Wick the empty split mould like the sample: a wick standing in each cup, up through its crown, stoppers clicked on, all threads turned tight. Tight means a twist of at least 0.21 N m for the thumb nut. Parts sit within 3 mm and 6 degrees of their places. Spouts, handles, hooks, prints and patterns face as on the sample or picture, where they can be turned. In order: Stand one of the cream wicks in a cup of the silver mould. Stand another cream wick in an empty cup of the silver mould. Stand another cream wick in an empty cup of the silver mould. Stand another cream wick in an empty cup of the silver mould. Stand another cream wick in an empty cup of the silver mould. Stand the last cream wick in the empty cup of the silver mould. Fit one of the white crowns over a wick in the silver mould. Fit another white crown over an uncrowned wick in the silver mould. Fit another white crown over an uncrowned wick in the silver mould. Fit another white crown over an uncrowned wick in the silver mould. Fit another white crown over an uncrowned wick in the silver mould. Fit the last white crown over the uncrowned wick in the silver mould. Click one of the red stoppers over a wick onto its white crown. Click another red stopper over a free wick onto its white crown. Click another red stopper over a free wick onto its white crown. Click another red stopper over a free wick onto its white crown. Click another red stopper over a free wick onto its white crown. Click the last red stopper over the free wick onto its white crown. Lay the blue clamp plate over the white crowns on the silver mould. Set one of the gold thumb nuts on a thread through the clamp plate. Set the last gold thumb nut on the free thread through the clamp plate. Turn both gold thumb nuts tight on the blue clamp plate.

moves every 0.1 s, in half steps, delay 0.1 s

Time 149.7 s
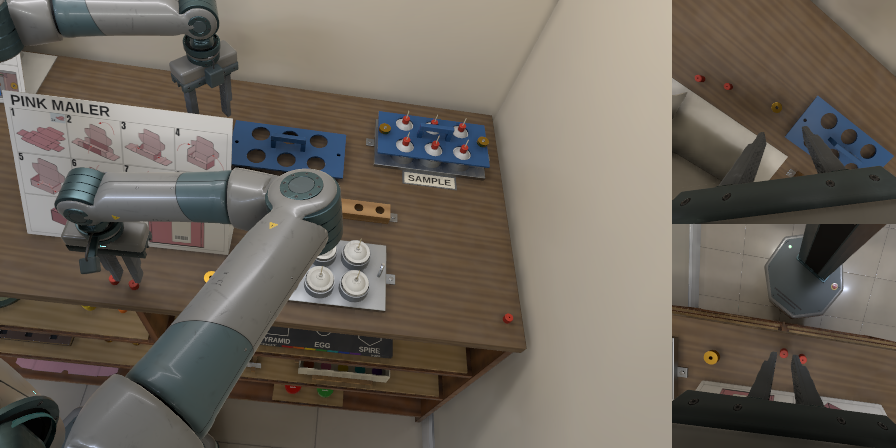C557 R424732357500600500400500506027e506646343 L454713448500600500575500566067e373641421

R502542498
R502548500
R502546500
R502538498
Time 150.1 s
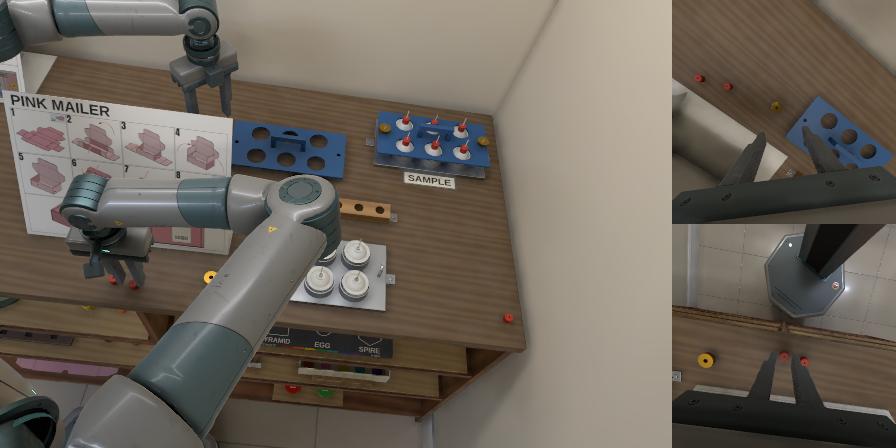C557 R425738357500600500400500506027e505651342 L454713448500600500575500566067e373641421

R502524498
hold
hold
R500500498
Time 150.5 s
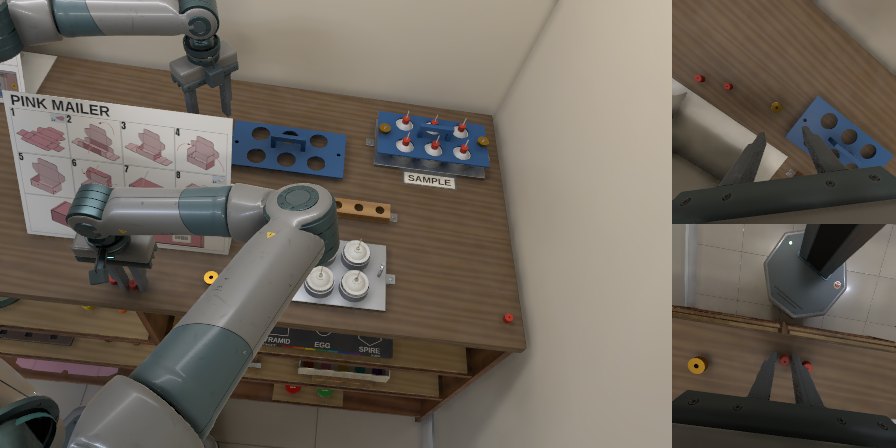C557 R425742357500600500400500506027e505653342 L454713448500600500575500566067e373641421

R500498498500500500473
hold
hold
hold
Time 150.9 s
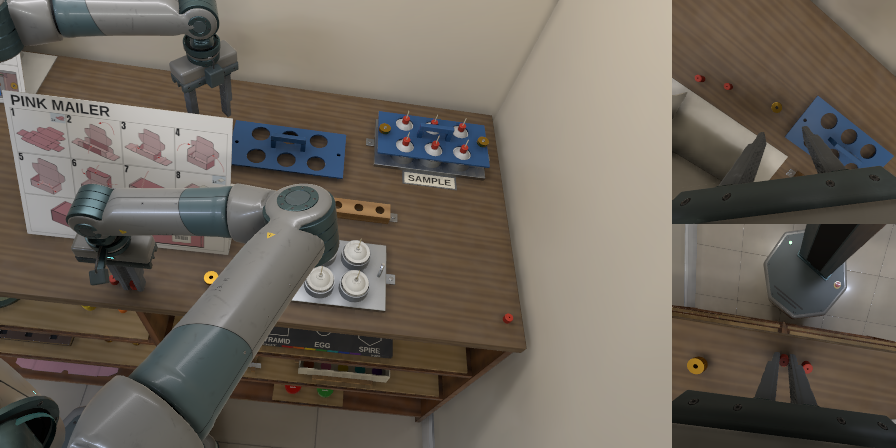C557 R425742357500600500400500506017e505653342 L454713448500600500575500566067e373641421

R502496498
R502486498
R506470499
R525446505
R552428514
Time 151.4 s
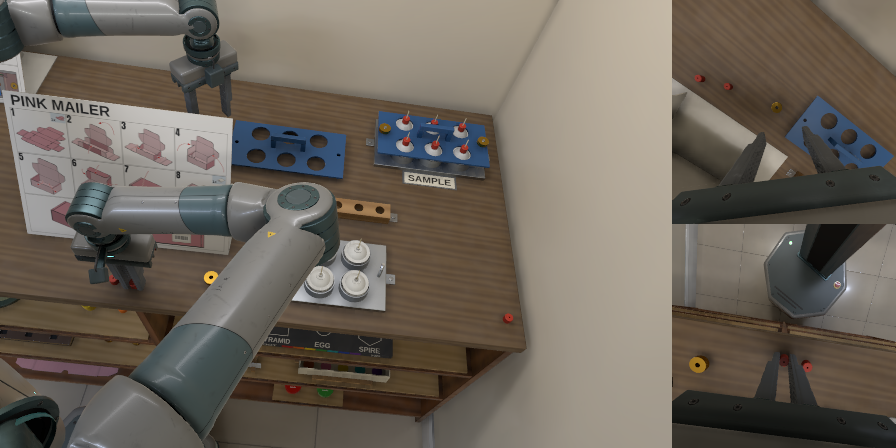C557 R425740358500600500400500506017e506650342 L454713448500600500575500566067e373641421

R584422524
R608428529
R625438534
R632444537
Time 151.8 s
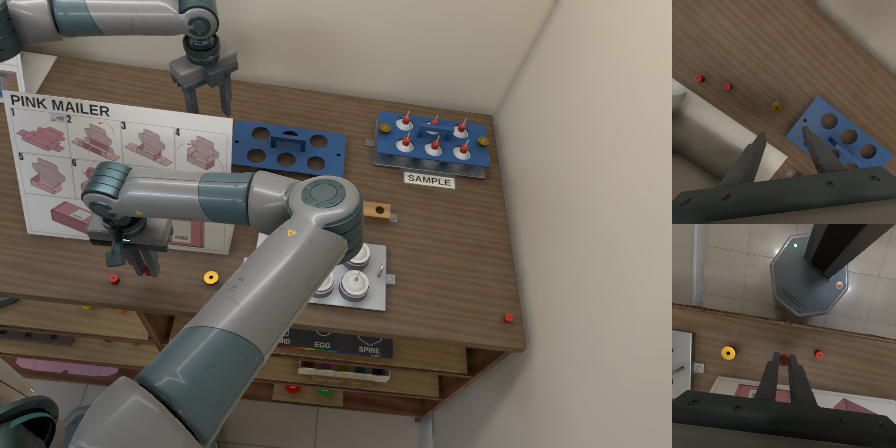C557 R438728362500600500400500506017e519641335 L454713448500600500575500566067e373641421

R636450538
R636450540
R636452540
R638452540
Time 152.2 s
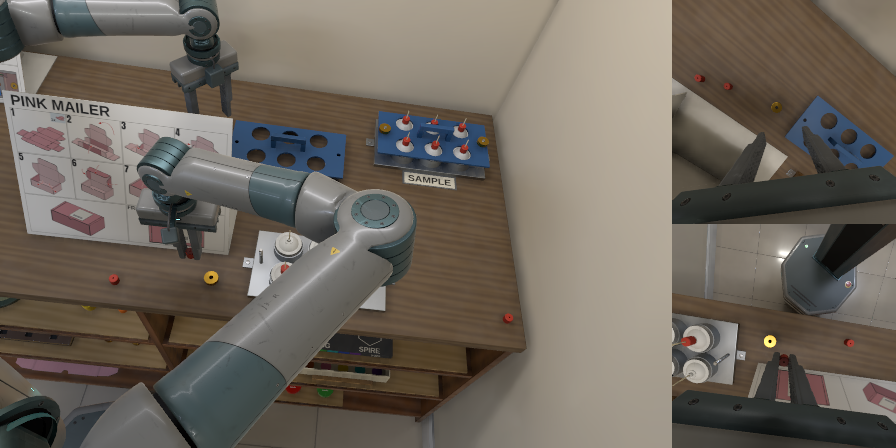C557 R457721367500600499400500506017e529635327 L454713448500600500575500566067e373641421

R638452540
R638452540
R638456540e539472449
R634466539
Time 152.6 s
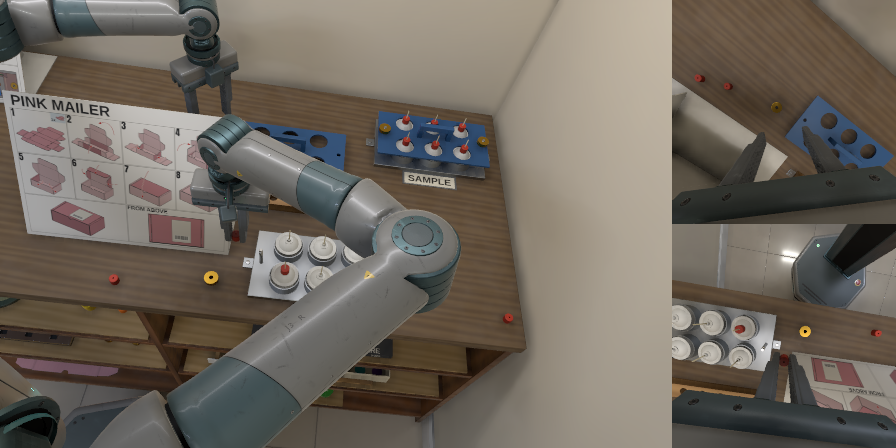C557 R481713375499600499400500506017e540629314 L454713448500600500575500566067e373641421

R619490533
R595514526
R562532516
R532538508
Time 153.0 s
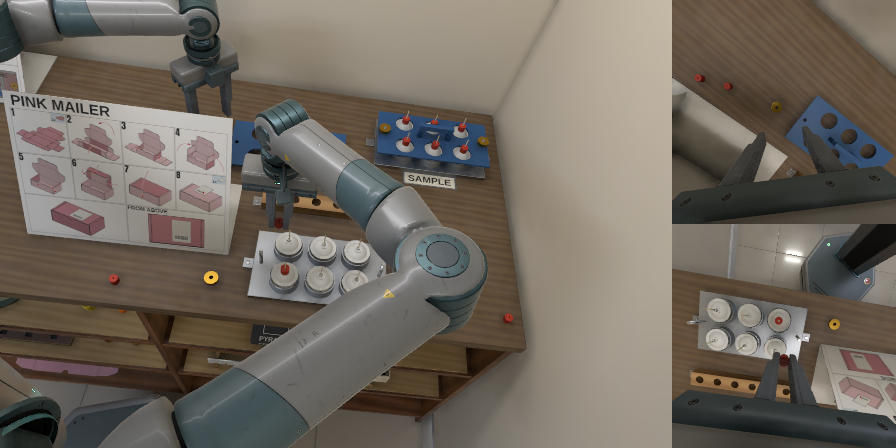C557 R499712381499600499400499506017e544629310 L454713448500600500575500566067e373641421

R513528504
hold
R500504498502500500500
hold
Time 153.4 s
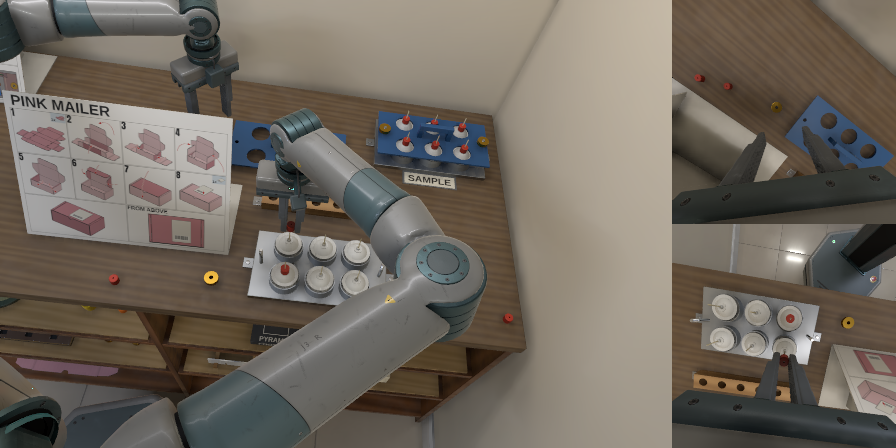C557 R502716382500600499400500506017e544632309 L454713448500600500575500566067e373641421

hold
hold
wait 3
R498498498
hold
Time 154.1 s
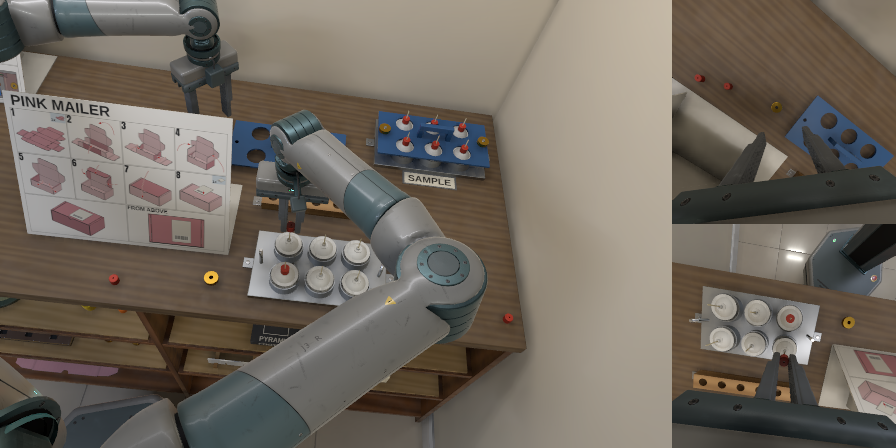C557 R502717382500600500400500506017e544632309 L454713448500600500575500566067e373641421

hold
R498508498
R497522496
R497542496
R498554498
R500554498
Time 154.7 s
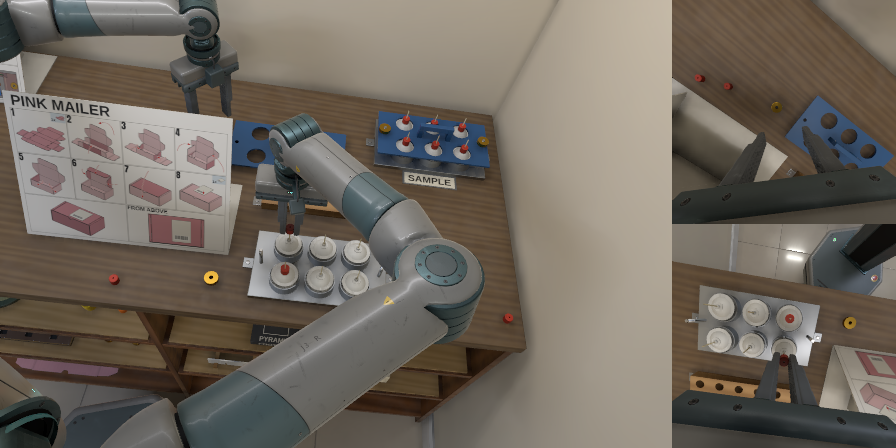C557 R502721382500600500400500506017e544635310 L454713448500600500575500566067e373641421

R500548498
R500538498
R500530498
R499524496
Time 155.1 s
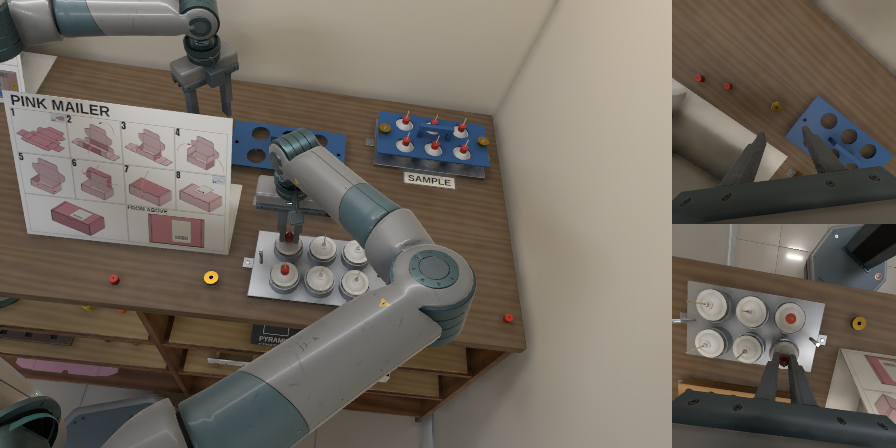C557 R502728382500600500400500506017e543638310 L454713448500600500575500566067e373641421

R499524496
R499526496
hold
hold
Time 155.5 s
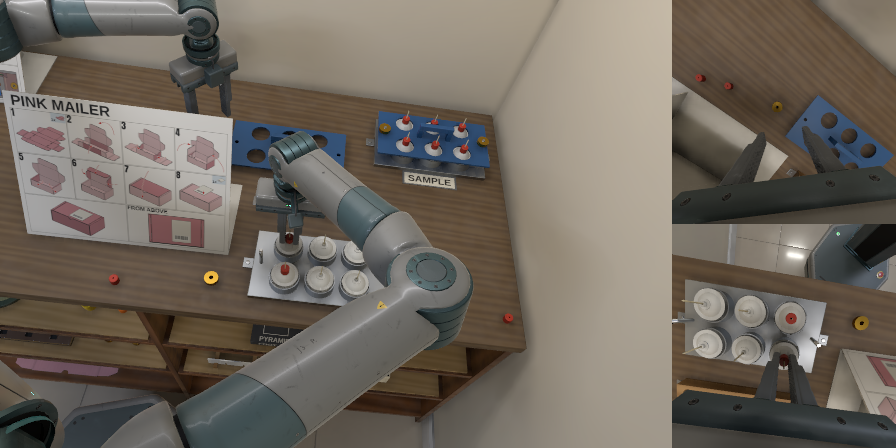C557 R502728382500600501400500506017e543639310 L454712448500600500575500566067e374641421

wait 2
R499516496
R499512496
R499506496
R499502496
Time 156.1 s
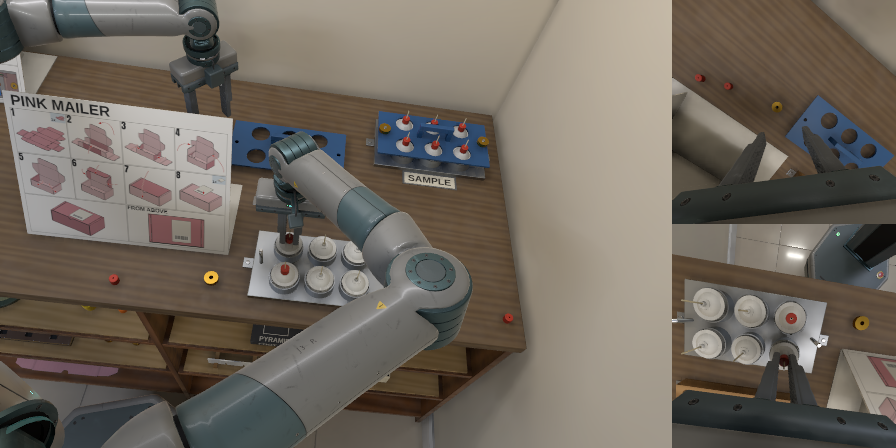C557 R502729382500600500400500506016e543639310 L454713448500600500575500566067e374641421

R499500496
R497500496500500500514
hold
hold
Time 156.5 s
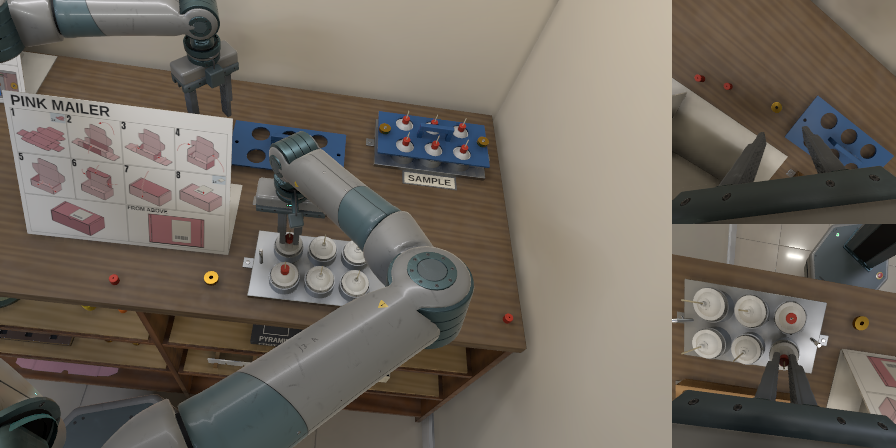C557 R502729382500600500400500506030e543639310 L454713448500600500575500566067e373641421

hold
R499494496
R500482498
R500466498
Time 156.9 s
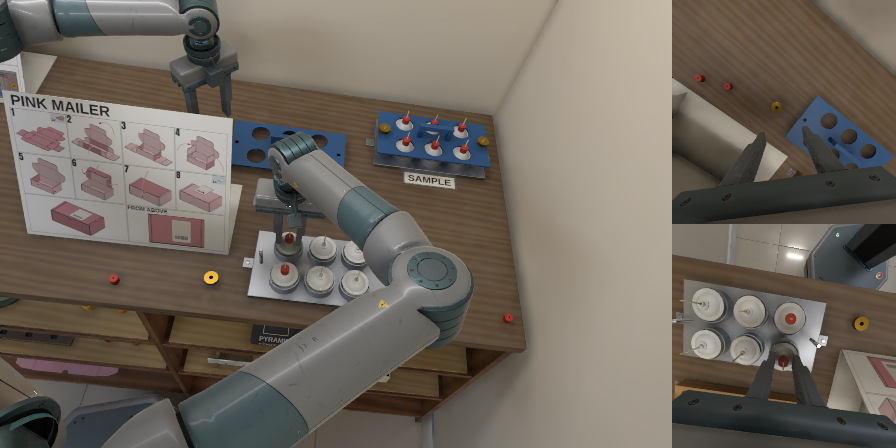C557 R501728382500600500400500506030e543639310 L454713448500600500575500566067e373641421

R500436498e502460500
R493412495498502500500
R471408489498508500500
R442420483494514501516
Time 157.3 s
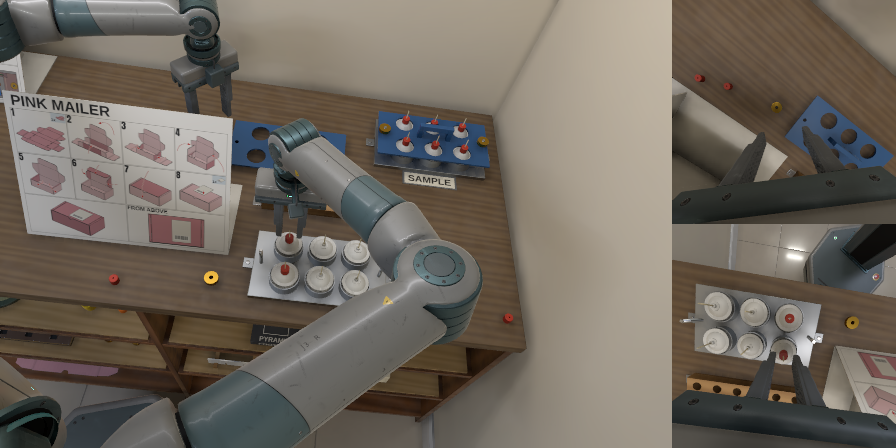C557 R501717381500600500400500507030e544632310 L454713448500600500575500566067e373641421

R405450474492524502500
R377478465488532502500
R358500461486536503500
R351512458486538503500
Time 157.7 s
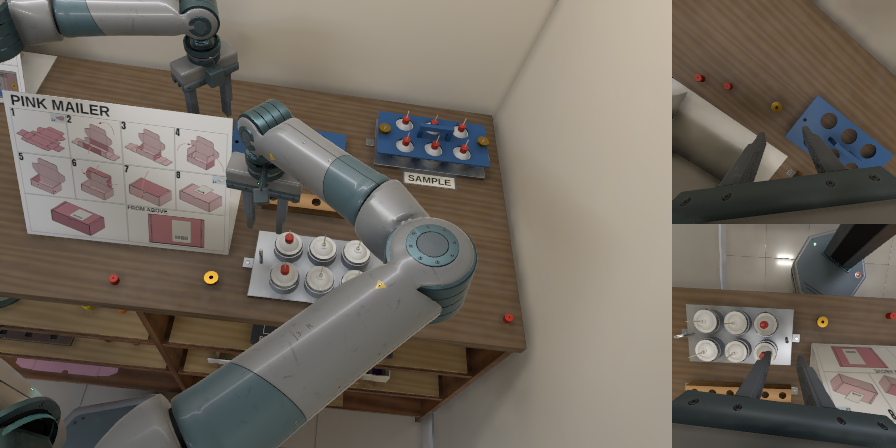C557 R487711378499600496402500520046e541628314 L454713448500600500575500566067e373641421

R349518457487538505500e438514569
R347520457489538504500e436516568
R349520457489538506500
R347520457489540506500
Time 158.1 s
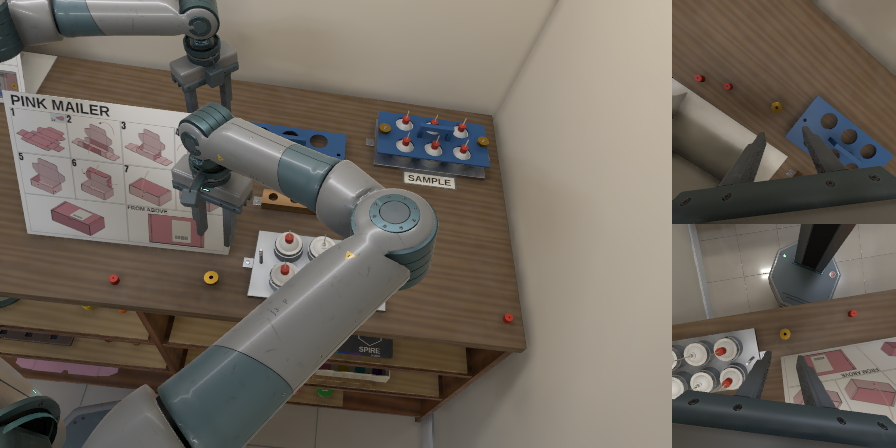C557 R460715371495599489409500542046e529630327 L454713448500600500575500566067e373640421

R347522457487540509500
R347522457487540509500
R347524459489538508500
R349528459490538510500
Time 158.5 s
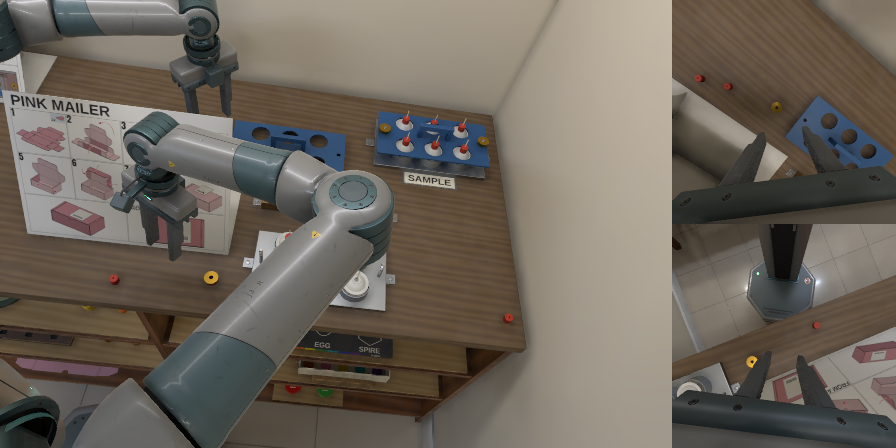C557 R439718365490598485419500558046e520634334 L454713448500600500575500566067e373641421

R362542462492534510500
R379554467494530509500
R416558476495522505500
R452552485
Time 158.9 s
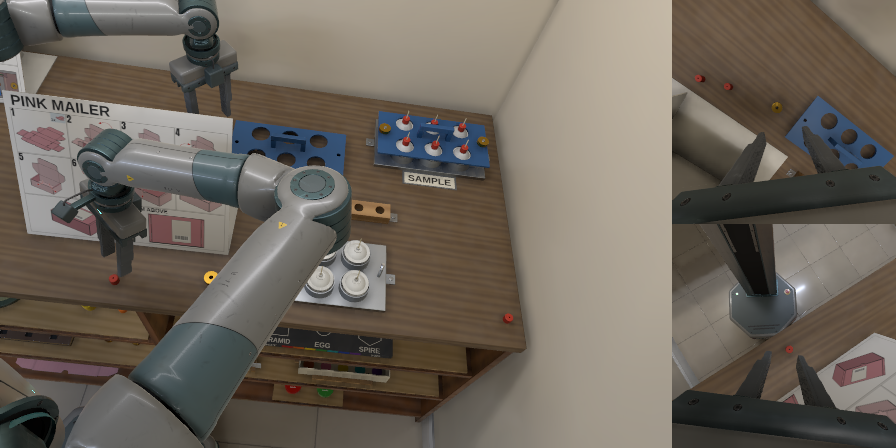C557 R416726360482597483432500573046e506645343 L454713448500600500575500566067e373641421

R478534492
hold
hold
hold
